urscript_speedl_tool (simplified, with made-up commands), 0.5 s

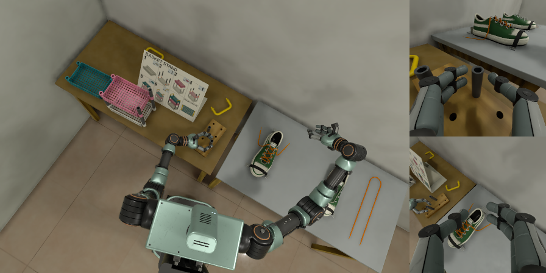R 637 1164 388, -26 74 62, 95 10 29, 30, tips 0 -24 145, 12 23 147, -12 23 147. L 178 1524 416, 95 31 9, 9 0 -100, 34, tips 0 26 145, 12 -25 147, -12 -26 147. Base. Camera 1607, 9 96 28, 100 -9 0

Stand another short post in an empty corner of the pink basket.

right: speedl(in_tool([0.000, 0.000, 0.000, 0.00, 0.00, 0.00]), a=5)
right: rq_move(194)
right: set_thumb([0.000, 0.000, 0.000])
right: set_index([0.000, 0.000, 0.000])
right: set_middle([0.000, 0.000, 0.000])
left: speedl(in_tool([-0.001, 0.000, 0.002, 0.00, 0.00, 0.00]), a=5)
left: rq_move(212)
left: set_thumb([0.000, -0.013, 0.000])
left: set_index([0.000, 0.016, 0.000])
left: set_middle([0.000, 0.017, -0.001])
set_base([0.000, 0.000, 0.000])
